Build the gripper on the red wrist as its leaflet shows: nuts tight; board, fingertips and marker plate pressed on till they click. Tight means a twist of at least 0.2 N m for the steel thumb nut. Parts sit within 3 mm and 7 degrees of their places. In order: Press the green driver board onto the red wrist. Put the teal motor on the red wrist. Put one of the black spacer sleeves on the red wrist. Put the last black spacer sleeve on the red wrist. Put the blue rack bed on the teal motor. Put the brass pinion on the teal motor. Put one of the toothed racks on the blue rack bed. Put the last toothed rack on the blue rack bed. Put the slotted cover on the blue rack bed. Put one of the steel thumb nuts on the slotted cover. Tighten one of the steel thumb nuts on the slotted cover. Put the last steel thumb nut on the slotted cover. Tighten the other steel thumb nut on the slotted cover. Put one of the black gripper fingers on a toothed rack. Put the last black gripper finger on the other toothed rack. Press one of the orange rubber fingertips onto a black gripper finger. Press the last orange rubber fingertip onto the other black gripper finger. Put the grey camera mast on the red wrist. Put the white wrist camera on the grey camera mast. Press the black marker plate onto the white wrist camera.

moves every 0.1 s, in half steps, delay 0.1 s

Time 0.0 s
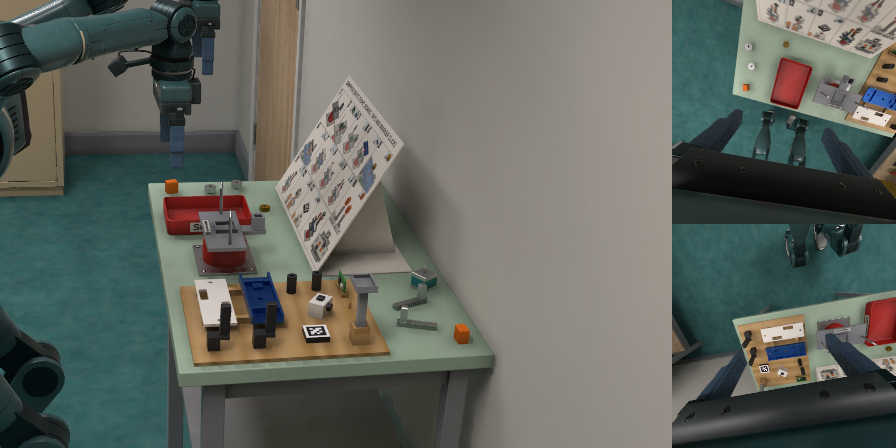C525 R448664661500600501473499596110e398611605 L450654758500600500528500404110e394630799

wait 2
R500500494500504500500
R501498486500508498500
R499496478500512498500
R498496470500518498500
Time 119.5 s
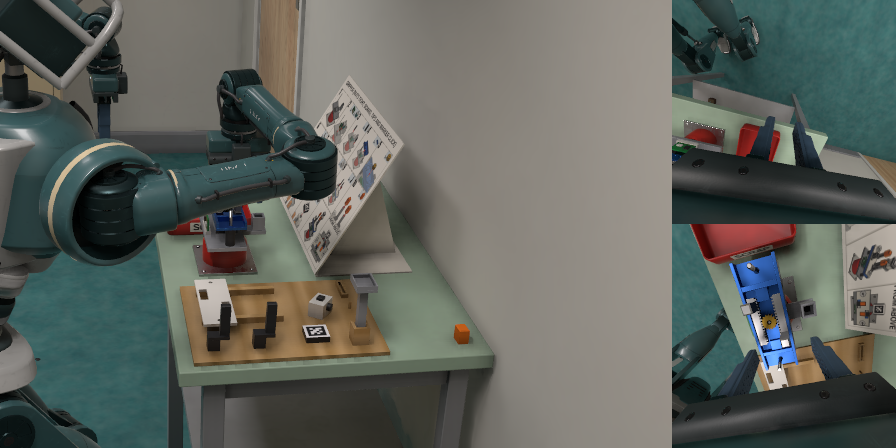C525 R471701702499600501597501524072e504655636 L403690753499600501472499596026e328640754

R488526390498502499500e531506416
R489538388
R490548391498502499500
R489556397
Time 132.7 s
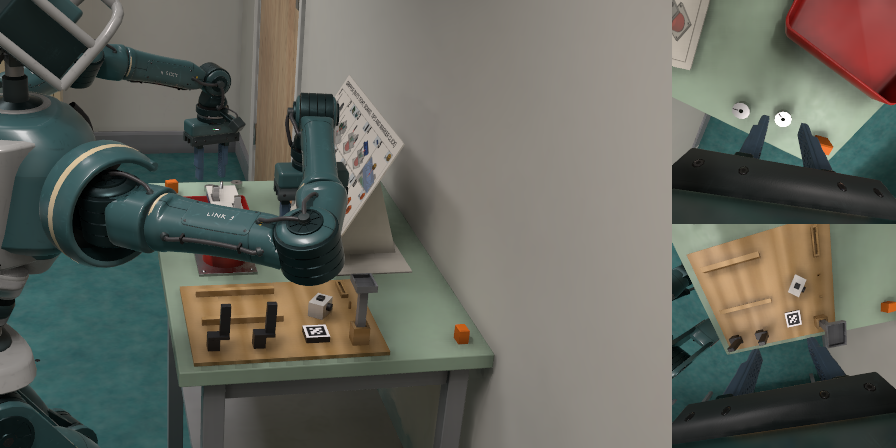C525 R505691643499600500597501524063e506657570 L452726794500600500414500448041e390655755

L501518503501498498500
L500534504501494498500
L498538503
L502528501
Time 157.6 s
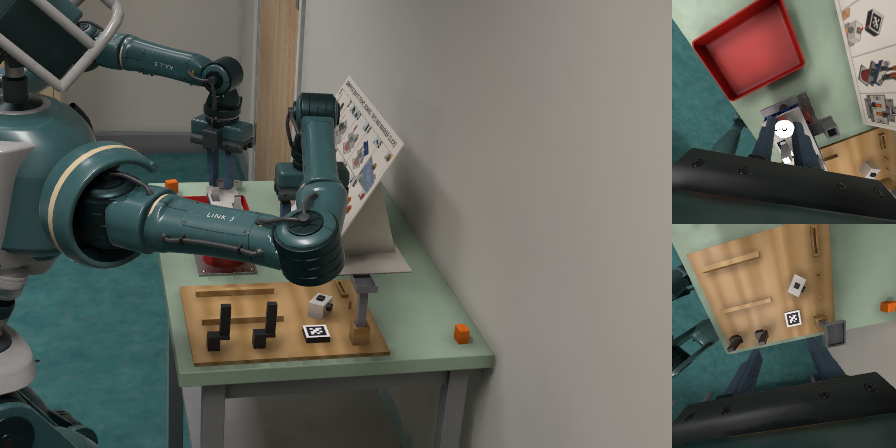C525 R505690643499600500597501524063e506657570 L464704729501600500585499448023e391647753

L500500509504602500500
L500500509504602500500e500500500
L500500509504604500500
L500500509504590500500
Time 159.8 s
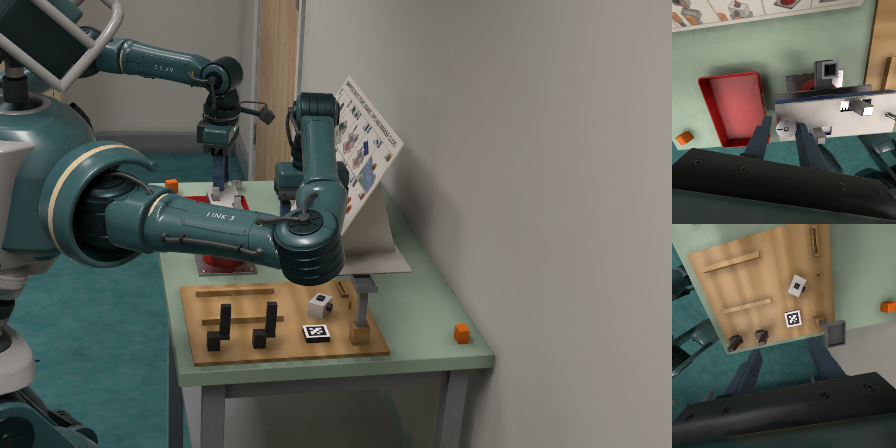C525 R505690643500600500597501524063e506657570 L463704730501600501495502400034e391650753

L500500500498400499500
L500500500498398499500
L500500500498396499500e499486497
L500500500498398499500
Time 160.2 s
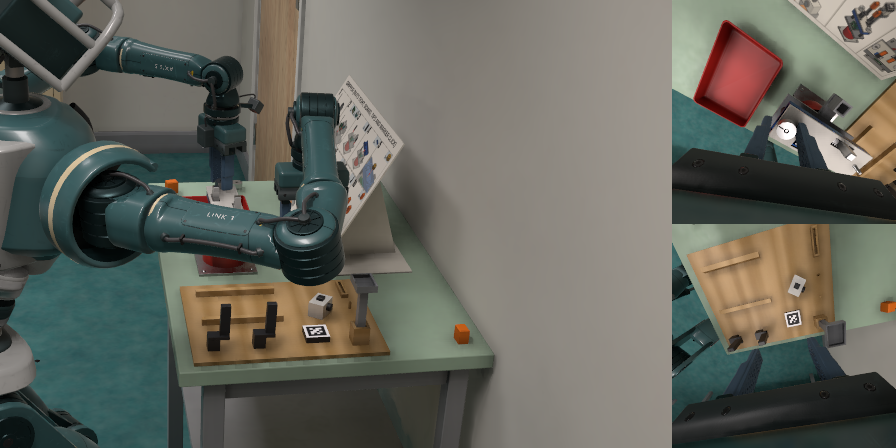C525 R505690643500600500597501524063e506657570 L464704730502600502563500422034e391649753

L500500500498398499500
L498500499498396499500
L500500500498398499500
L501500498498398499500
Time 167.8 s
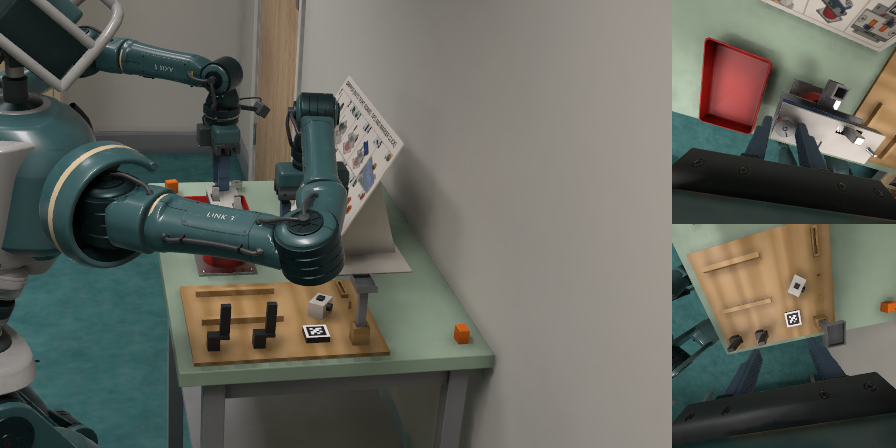C525 R505690643500600500597501524063e506657570 L463704729501600501533500406033e391649753

L471454516500496500500
L434456527500488500500
L409464536500482500500
L398474539499476502500
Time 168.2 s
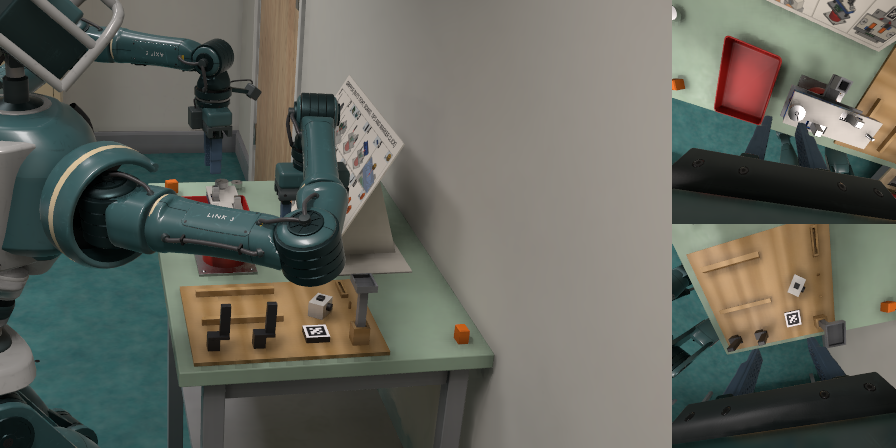C525 R506690643499600500597501524063e506657570 L457696732502600502536501407033e384646756

L392484541499474502500
L392490541499474502500e387500513
L391492542499474502500
L391494542501474503500
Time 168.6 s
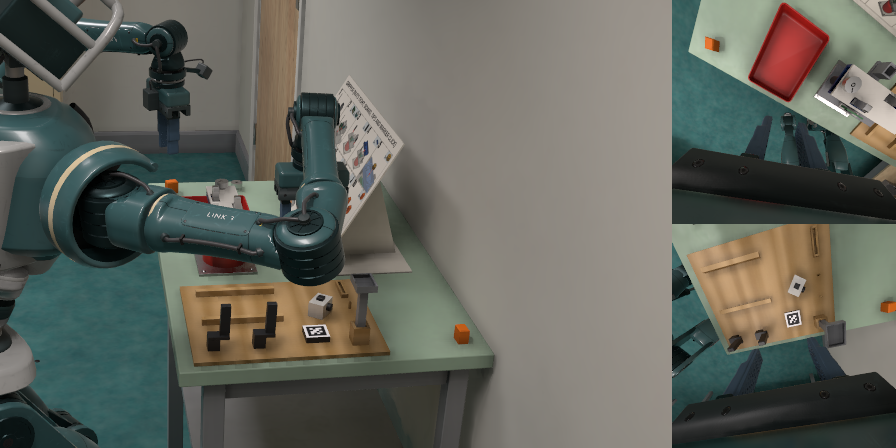C525 R505690643499600500597501524063e506657570 L434691741502600501552500415033e360645760

L395494540501476503500
L401496538499482502500
L421498531499490502500
L444500522
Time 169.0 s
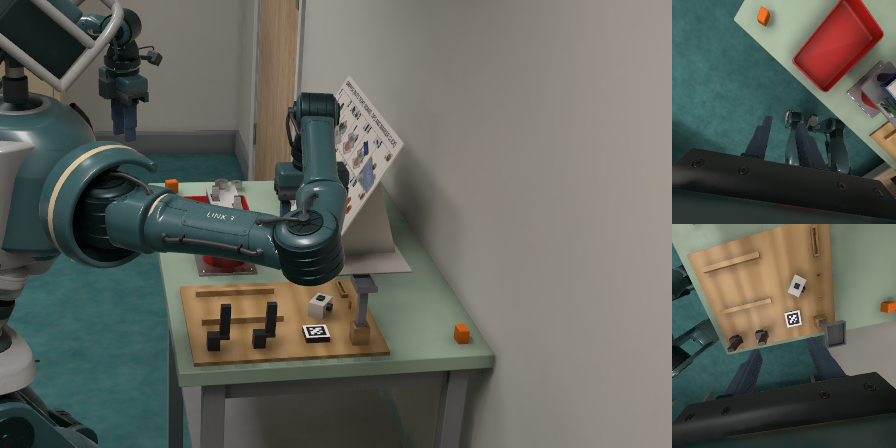C525 R505690643499600500597501524063e506657570 L411690750501600501566500425033e337650759

L471500511
hold
hold
hold
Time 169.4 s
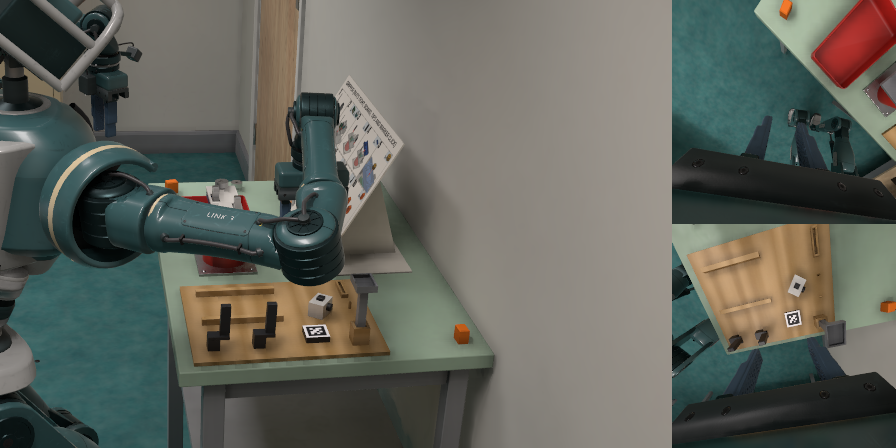C525 R505690643499600500597501523063e506657570 L403690754501600501567500426033e329652756

hold
B500500494
B500500483
L500500500 B500500468
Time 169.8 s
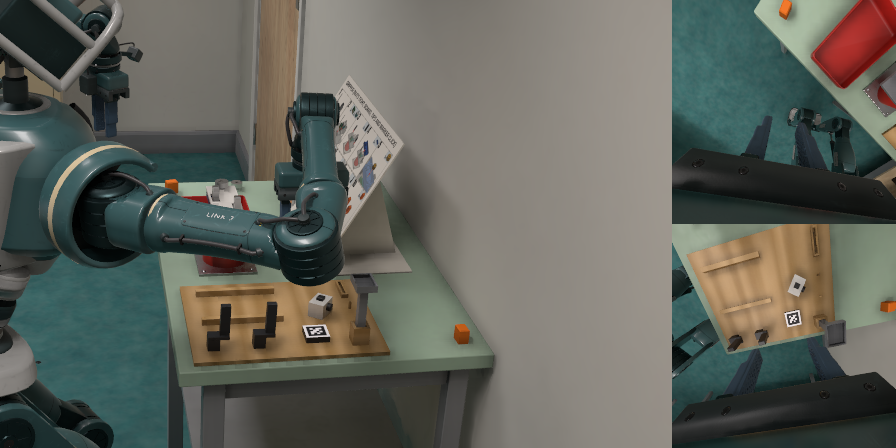C525 R505690642500600500597501523063e506657569 L404690753500600501567501426033e330652757

B500500455
B500500444
B500500436
B500500430
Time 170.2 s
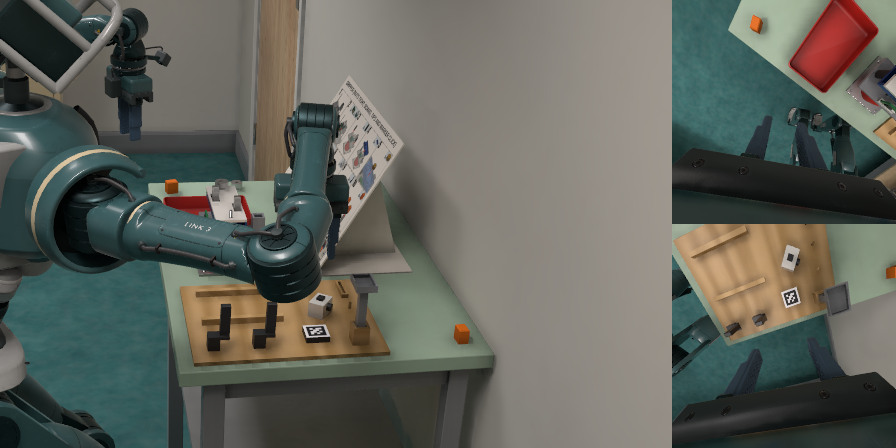C525 R505690627500600500599501510063e497657555 L419690750500600501557501418033e346652763

B500500428
B500500429
B500500432
B500500439
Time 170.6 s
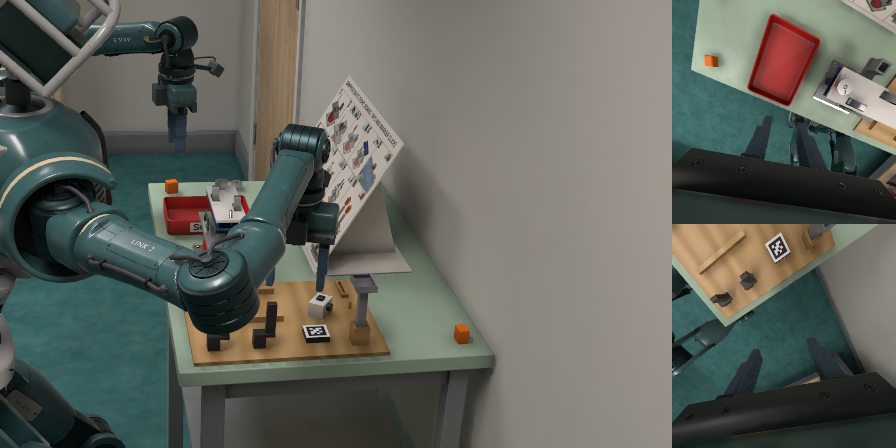C525 R501690601499600500599501489063e477657533 L444690741500600501538501407033e375652769

B500500449
B500500461
B500500473
B500500488
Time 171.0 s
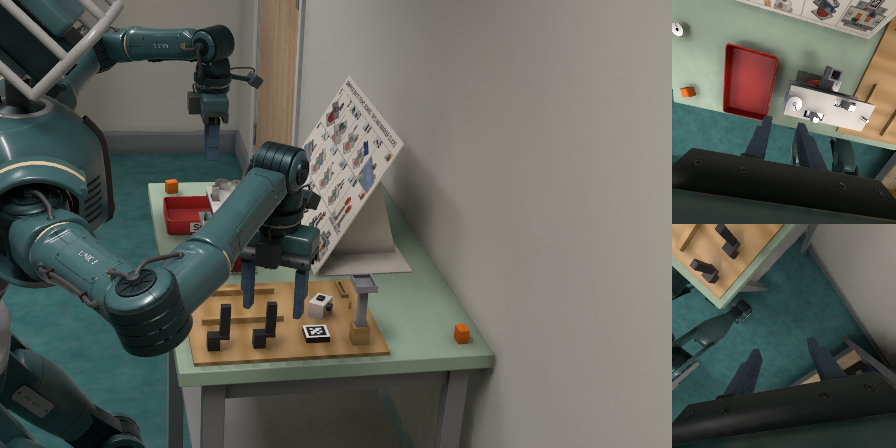C525 R494690583499600500596501473063e459657520 L460690730501600501522501403033e397652769

hold
hold
B500500499 E505499
E524498
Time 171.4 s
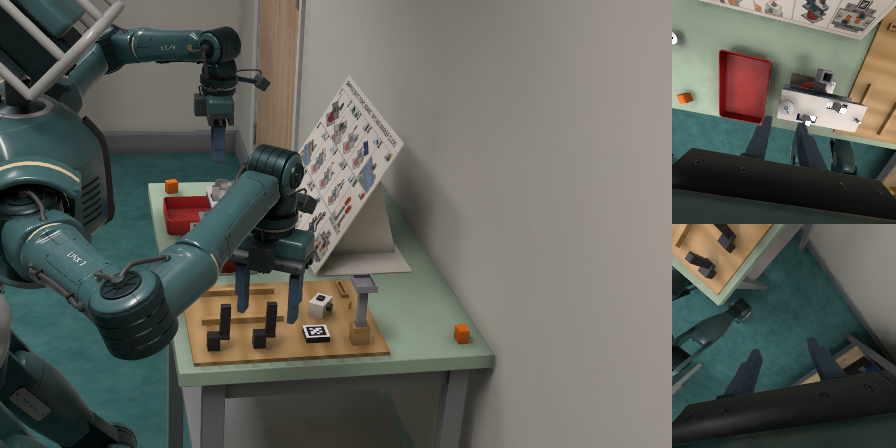C525 R493690581499600500596501471063e457657518 L462690729501600501520501402033e399652769

E555497
E589496
E617494
E634493
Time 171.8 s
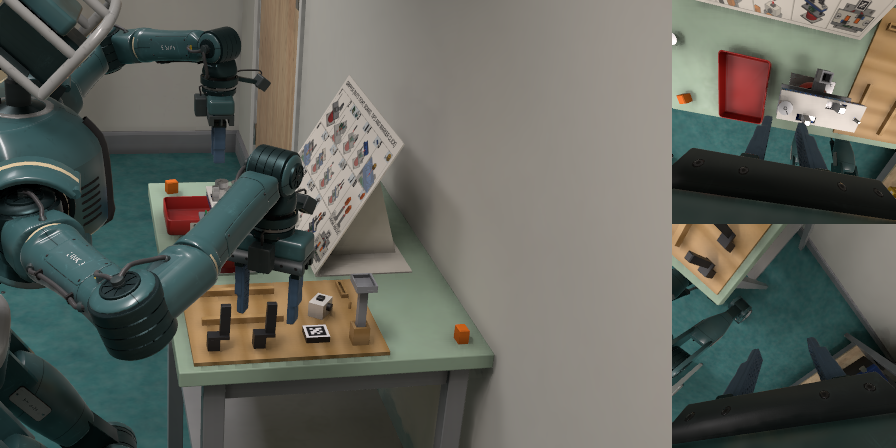C525 R493690581499600500596501471063e457657518 L462690728501600501520501402033e400652769

E638493
E628493
E604495
E569496
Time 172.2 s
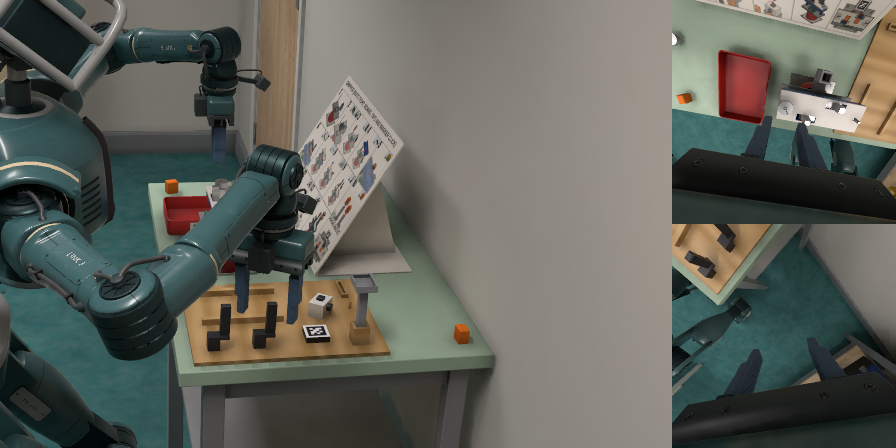C525 R493690581499600500596501471063e457657518 L462690728501600501520501402033e400652769

hold
hold
hold
hold
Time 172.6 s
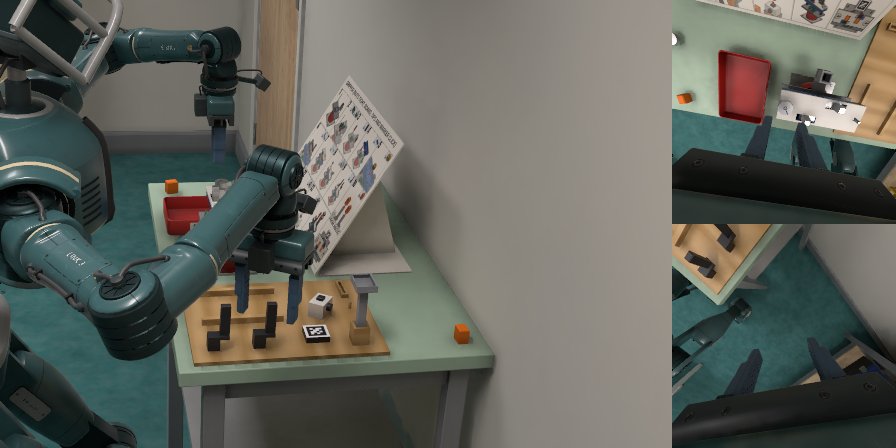C525 R493690581499600500596501471063e457657518 L462690728501600501520501402033e400652769

hold
hold
L499500503500498500508
L500504514500486500500
L501508531500470500500
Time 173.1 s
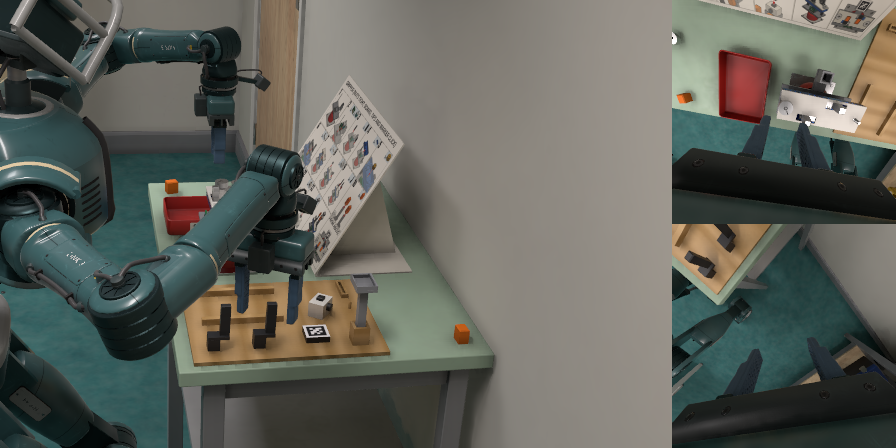C525 R493690581499600500596501471063e457657518 L462690729501600501522501402041e400652769

L502514551500446500500
L503520563500424500500
L503524567500412500500
L503524567500404500500
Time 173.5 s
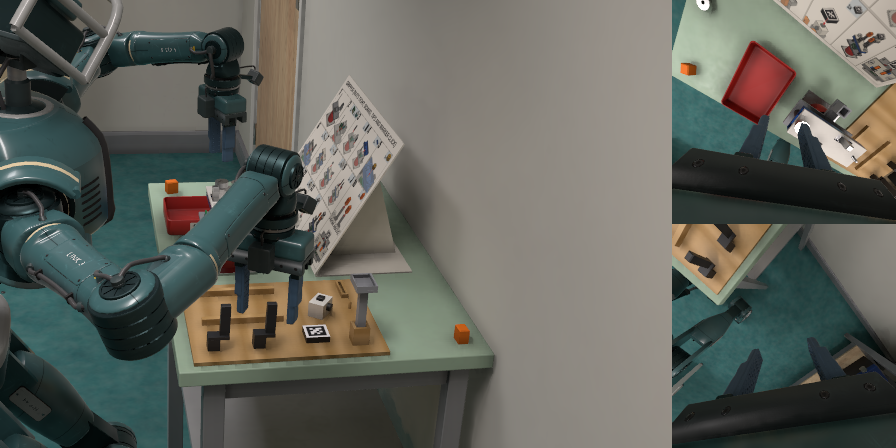C525 R493690581499600500596501471063e457657518 L462693740500600501563501422041e395654770

L503522563500402500500
L503522560500402500500
L502522558500404500500
L501522557500402500500e486502500
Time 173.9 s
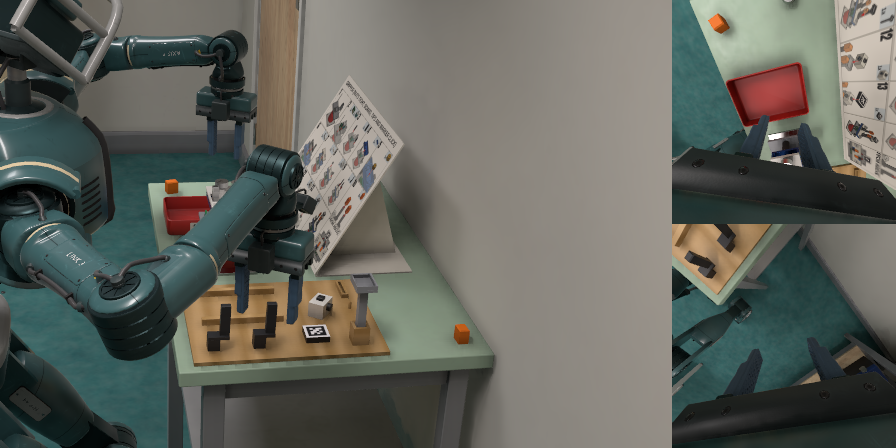C525 R493690581499600500596501471063e457657518 L463698754499600500599501486041e391657770

L502522554500402500500e488500500
L505520554502402499500e493502500
L505522554500402500500e496504501
L503522555500400500500e500502500
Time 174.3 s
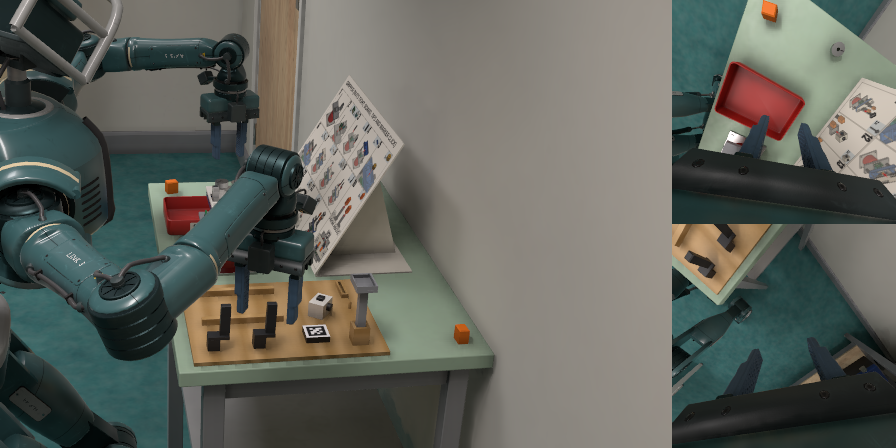C525 R493691581499600500596501471063e457657518 L464703767499600500582500557041e389658770

L503524555500402500500
L504524557502402499500
L503526560502402499500
L503528563500400500500
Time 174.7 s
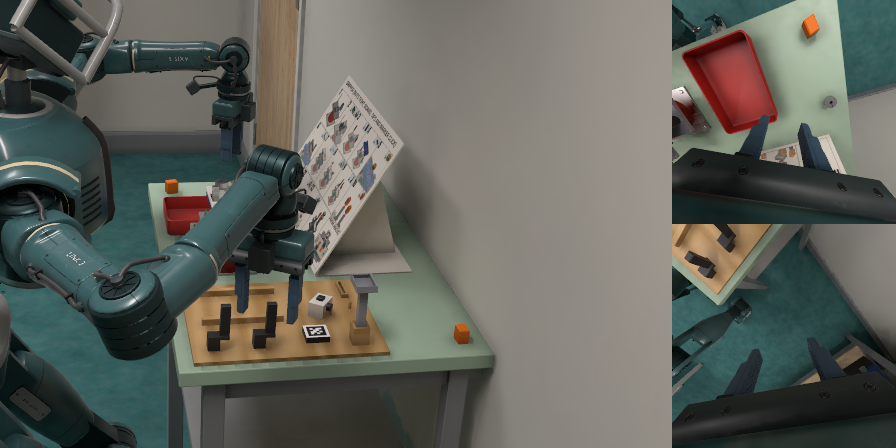C525 R493690581499600500596501471063e457657518 L464709779500600500521500598041e389658770

L503532567500402500500
L504538572501406502500
L504542572501426502500
L503546567502452499500
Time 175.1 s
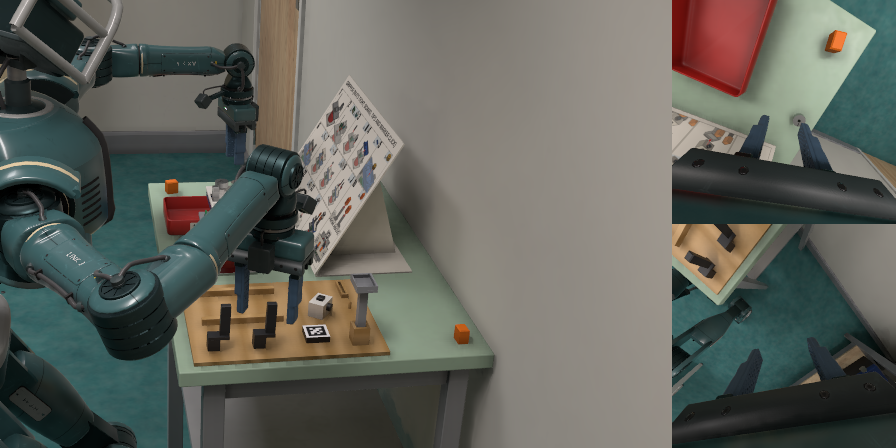C525 R493690581499600500596501471063e457657518 L465716795499600499451500587041e392660770

L504544546502476499500
L502538521
L502522506
hold
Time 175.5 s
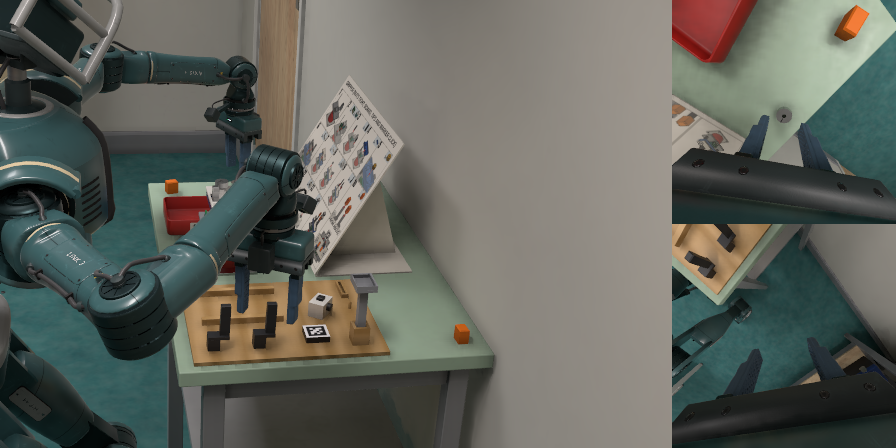C525 R493690581499600500596501471063e457657518 L465725803500600500438500578041e398662770

hold
hold
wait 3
L499512498
L501524497500498500500
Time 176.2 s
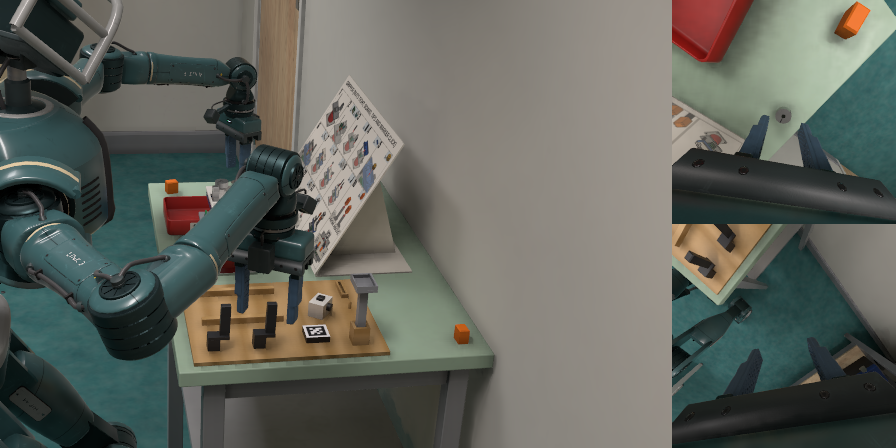C525 R493690581499600500596501471063e457657518 L465725803500600500438500579041e398662770

L501532497
L502532499502498499500
L500528500e503500501
L500520500
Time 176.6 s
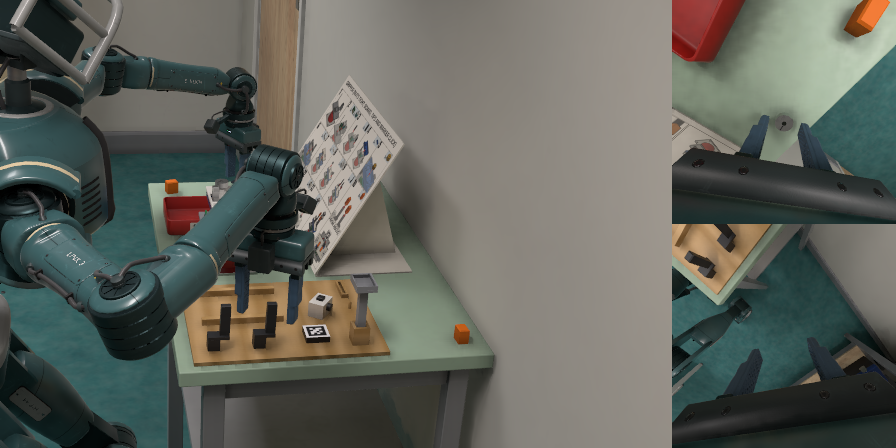C525 R493690581499600500596501471063e457657518 L466732803500600501437500578041e398664770

L500510500
hold
hold
L500500500500500500460
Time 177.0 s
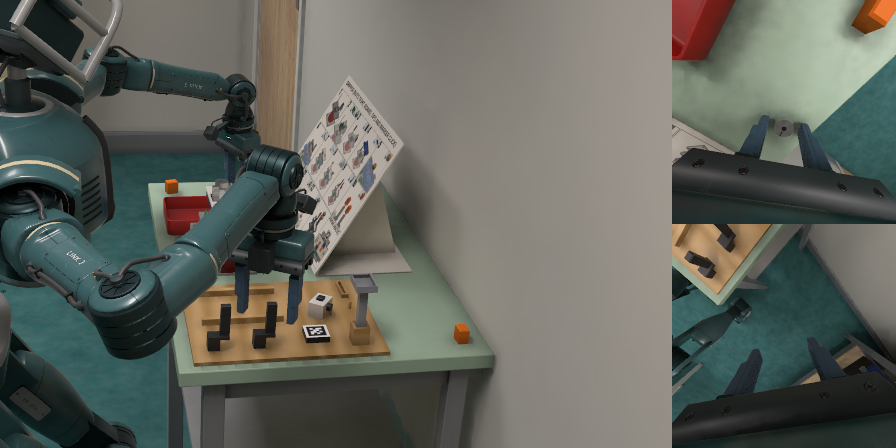C525 R493690581499600500596501471063e457657518 L465734803500600501437499578041e398663770

hold
hold
hold
hold
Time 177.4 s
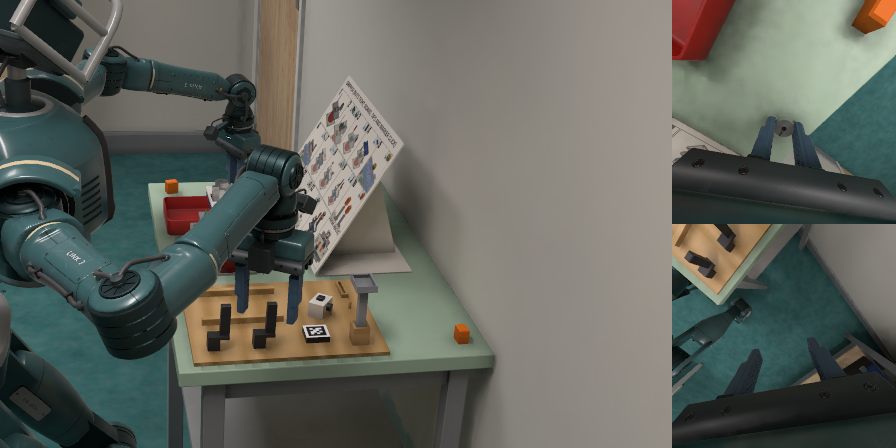C525 R493690581499600500596501471063e457657518 L465734803500600501437499578023e398663770

hold
L500498500
L500484500
L499464496
L501446476500498500500
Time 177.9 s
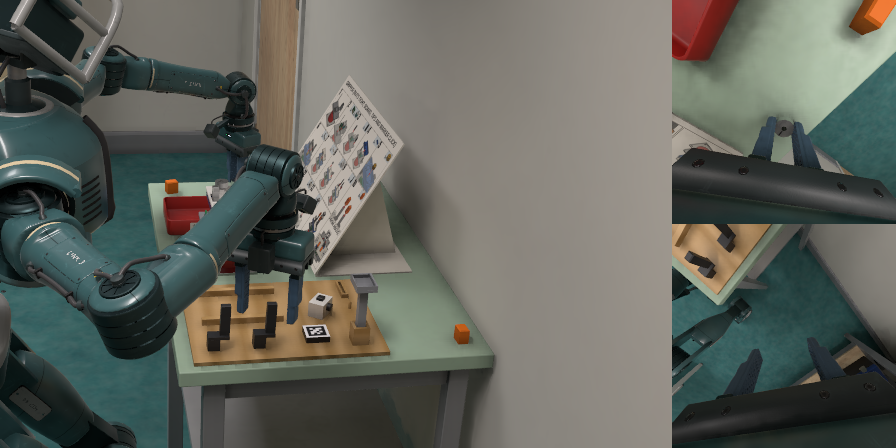C525 R493690581499600500596501471063e457657518 L465732803500600501437499578023e398663770

L503434450500496500500
L505432420500494500500
L503434400498490501500
L504440390498488501500
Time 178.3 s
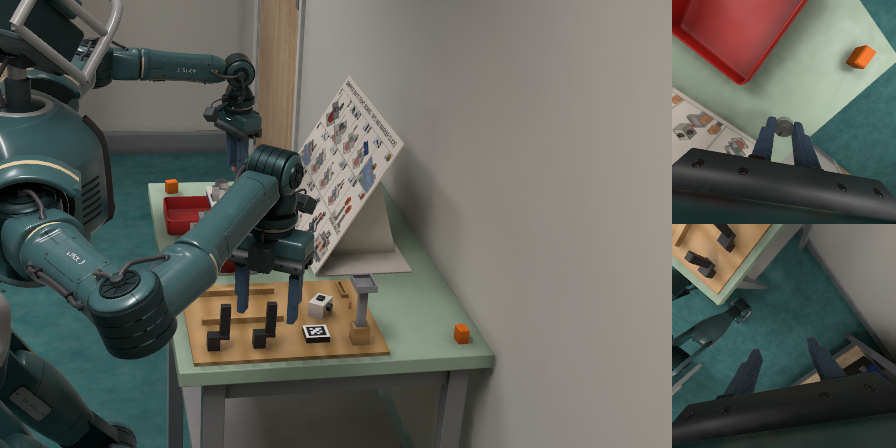C525 R493690581499600500596501471063e457657518 L466718789501600501434500575023e393660770

L506446386498488501500
L505450384499488503500
L506452381498488501500e519484497
L506454379498488501500e528476496
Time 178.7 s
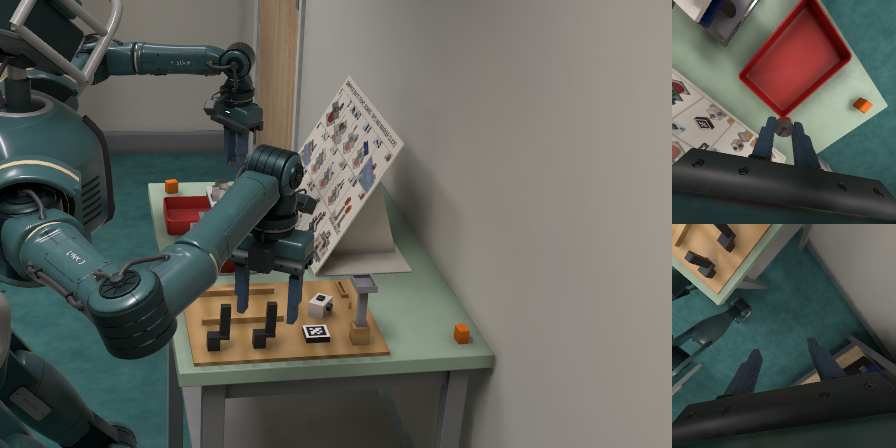C525 R493690581499600500596501471063e457657518 L467706764500600502427499569023e391659770

L505456380498486501500
L506460379497486502500
L506464379497488502500
L506466379498490501500
